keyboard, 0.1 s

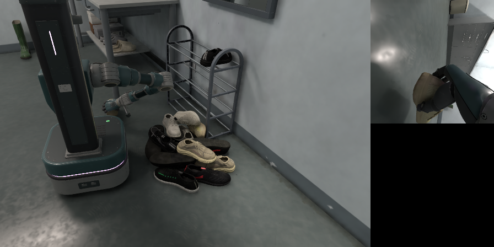R -512 942 1516, -31 66 68, -91 -1 -41, 67, tips 24 -2 125, 21 81 127, 4 79 127, -13 76 123, -27 76 109. Base. Camera 1057, 1 57 82, 100 -2 0

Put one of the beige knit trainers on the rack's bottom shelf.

> d19 f2 w12 i1 e7 x15
